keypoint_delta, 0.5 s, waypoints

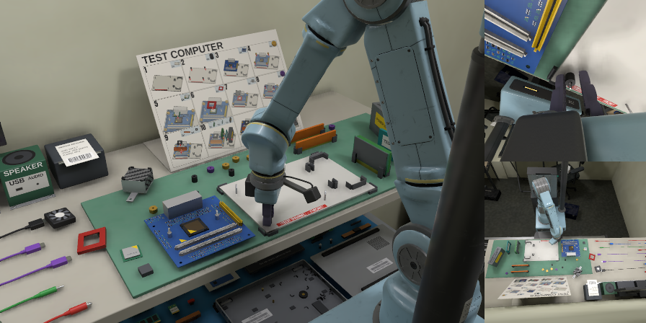R 39 593 788, 0 100 0, 23 0 97, 20. Base. Camera 625, -1 50 86, 100 2 0

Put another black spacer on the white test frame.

R500499498500501501500501501
